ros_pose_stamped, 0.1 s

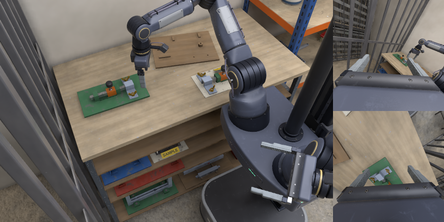R 368 -449 156, 0 0 -100, 50 86 0, 110. L 285 163 312, 69 -72 -7, -68 -68 29, 110. Base. Camera 635 415 1003, -24 -59 -77, -90 42 -4
right_pose: {position: {x: 0.3677, y: -0.4487, z: 0.1559}, orientation: {x: 0.261, y: 0.965, z: -0.001, w: 0.000}}
right_gripper: {position: 0.1100}
left_pose: {position: {x: 0.2854, y: 0.1635, z: 0.3116}, orientation: {x: 0.708, y: -0.184, z: 0.580, w: 0.358}}
left_gripper: {position: 0.1100}
base: {forward: 0.0000, left: 0.0000, turn_left: 0.000}

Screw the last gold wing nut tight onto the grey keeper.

finished: true
